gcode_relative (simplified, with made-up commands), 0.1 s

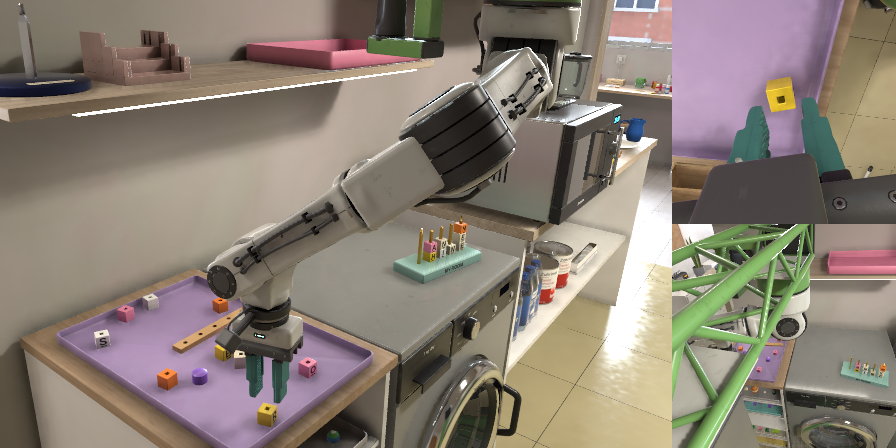R 485 392 67, 0 0 -100, -92 -39 0, 29. Base. Camera -88 896 624, 62 -70 -35, -74 -67 3

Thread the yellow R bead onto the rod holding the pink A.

G91 G1 X0.9 Y-0.1 Z-11.1
